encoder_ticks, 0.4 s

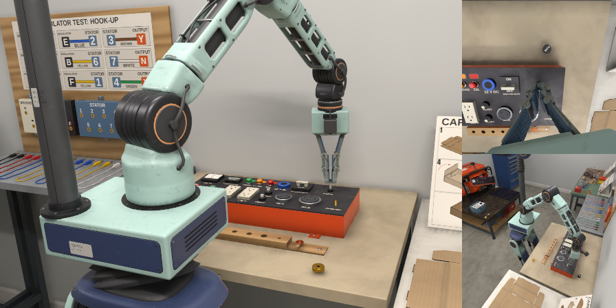R joints 20 44 0 89 -1 47 -35, 548 -192 110, 0 0 -100, 26 -97 0, 5. Torso joints 417. Base. Camera -700 -516 560, 86 43 -28, 43 -90 -6
2280,2552,2051,3063,2042,2577,1649,5,417,0,0,2048

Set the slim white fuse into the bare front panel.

2280,2564,2051,3066,2042,2563,1650,2,417,0,0,2048
